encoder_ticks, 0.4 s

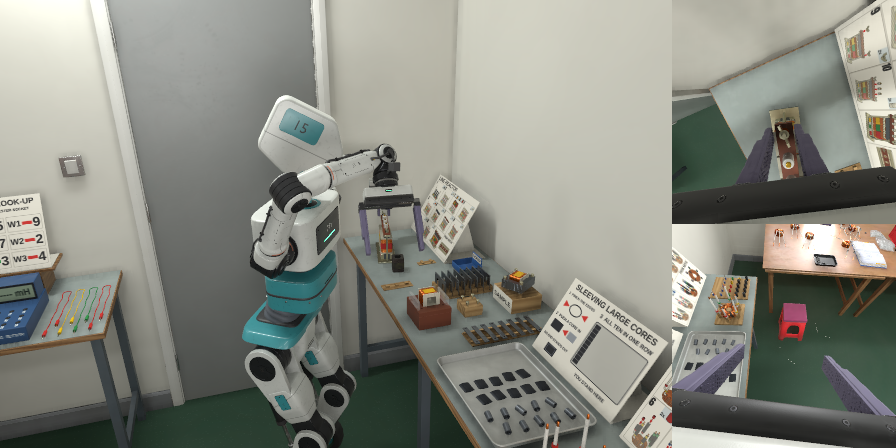R joints 153 24 -117 95 109 -113 114, 429 -257 466, 27 -58 -77, -91 -42 0, 128. L joints 70 120 -78 78 101 -87 68, 136 729 160, 0 0 -100, 95 33 0, 34. Torso joints 356. Base. Camera 728 -1478 1060, -33 86 -38, 94 33 -5
3788,2326,716,3130,3290,766,3350,128,2841,3412,1165,2941,3196,1058,2825,34,356,0,0,2048

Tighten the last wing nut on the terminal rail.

3788,2326,716,3130,3290,766,3350,128,2840,3412,1165,2940,3196,1057,2825,0,356,0,0,2048
